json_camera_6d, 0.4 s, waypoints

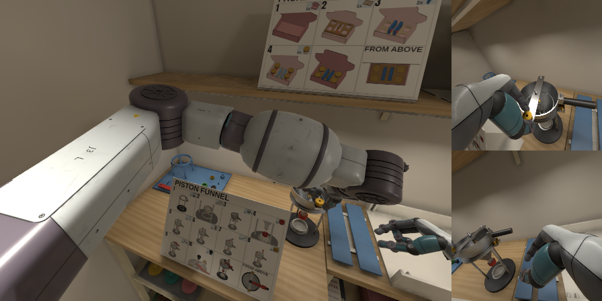R 492 271 553, -68 37 63, 46 -46 76, 10, tips 21 37 153, 23 80 154, 8 54 93. L 297 156 564, 22 77 61, 43 48 -76, 11, tips 21 -33 153, 24 -75 155, 8 -54 93. Base. Camera 695, 0 -85 -52
{"right": {"position": [0.492, 0.271, 0.553], "rotation": [-0.575, -0.805, -0.145, 0.455, -0.462, 0.761], "gripper": 0.010, "thumb": [0.021, 0.037, 0.153], "index": [0.023, 0.080, 0.154], "middle": [0.008, 0.054, 0.093]}, "left": {"position": [0.297, 0.156, 0.564], "rotation": [0.875, -0.428, 0.225, 0.431, 0.481, -0.763], "gripper": 0.011, "thumb": [0.021, -0.033, 0.153], "index": [0.024, -0.075, 0.155], "middle": [0.008, -0.054, 0.093]}, "base": [0.000, 0.000, 0.000]}

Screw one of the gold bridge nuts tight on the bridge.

{"right": {"position": [0.491, 0.271, 0.552], "rotation": [-0.575, -0.805, -0.145, 0.455, -0.462, 0.761], "gripper": 0.010, "thumb": [0.021, 0.036, 0.153], "index": [0.023, 0.080, 0.154], "middle": [0.008, 0.054, 0.093]}, "left": {"position": [0.297, 0.155, 0.564], "rotation": [0.968, -0.200, -0.150, -0.023, 0.526, -0.850], "gripper": 0.000, "thumb": [0.021, -0.041, 0.152], "index": [0.025, -0.068, 0.153], "middle": [0.008, -0.053, 0.086]}, "base": [0.000, 0.000, 0.000]}
